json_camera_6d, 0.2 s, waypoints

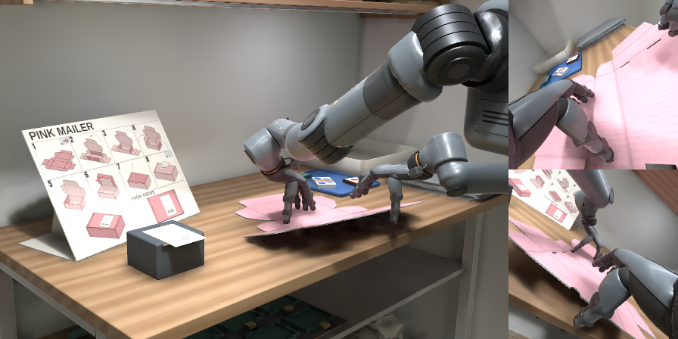R 285 84 1437, -25 88 41, -63 -47 61, 96, tips 18 -10 122, 29 106 123, 6 107 125, -18 107 121. L 114 111 1592, 14 97 20, -55 24 -80, 96, tips 17 13 122, 29 -106 123, 6 -106 124, -18 -107 121. Base. Camera 1292, 1 -97 -23
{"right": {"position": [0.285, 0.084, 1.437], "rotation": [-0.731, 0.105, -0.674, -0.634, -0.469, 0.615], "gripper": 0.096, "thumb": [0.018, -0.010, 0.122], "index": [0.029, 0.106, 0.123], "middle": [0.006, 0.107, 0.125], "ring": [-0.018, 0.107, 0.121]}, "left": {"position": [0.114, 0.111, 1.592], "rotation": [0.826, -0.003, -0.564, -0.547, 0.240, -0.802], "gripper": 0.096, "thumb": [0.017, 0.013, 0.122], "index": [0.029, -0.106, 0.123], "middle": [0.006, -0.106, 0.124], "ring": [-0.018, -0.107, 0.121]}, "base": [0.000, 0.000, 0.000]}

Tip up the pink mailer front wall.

{"right": {"position": [0.297, 0.099, 1.420], "rotation": [-0.730, 0.105, -0.675, -0.635, -0.468, 0.614], "gripper": 0.096, "thumb": [0.017, -0.013, 0.122], "index": [0.029, 0.106, 0.124], "middle": [0.006, 0.107, 0.125], "ring": [-0.018, 0.107, 0.121]}, "left": {"position": [0.115, 0.120, 1.591], "rotation": [0.828, -0.012, -0.561, -0.540, 0.255, -0.802], "gripper": 0.088, "thumb": [0.019, 0.007, 0.124], "index": [0.029, -0.106, 0.124], "middle": [0.006, -0.106, 0.125], "ring": [-0.018, -0.107, 0.121]}, "base": [0.000, 0.000, 0.000]}
